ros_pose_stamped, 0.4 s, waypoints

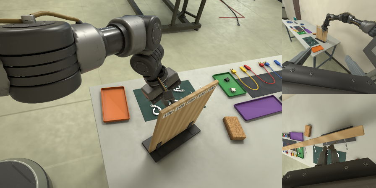R 609 -682 235, 23 -42 -88, -85 35 -39, 11. L 485 107 477, 1 -95 -31, -100 0 -1, 110. Camera 213 -764 722, 58 29 -76, 54 -84 9
right_pose: {position: {x: 0.6090, y: -0.6815, z: 0.2354}, orientation: {x: 0.514, y: -0.821, z: 0.247, w: 0.017}}
right_gripper: {position: 0.0113}
left_pose: {position: {x: 0.4851, y: 0.1072, z: 0.4770}, orientation: {x: 0.571, y: -0.572, z: 0.419, w: 0.413}}
left_gripper: {position: 0.1100}

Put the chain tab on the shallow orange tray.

right_pose: {position: {x: 0.6460, y: -0.5446, z: 0.2242}, orientation: {x: 0.636, y: -0.733, z: 0.241, w: -0.012}}
right_gripper: {position: 0.0000}
left_pose: {position: {x: 0.4852, y: 0.1074, z: 0.4769}, orientation: {x: 0.571, y: -0.572, z: 0.419, w: 0.413}}
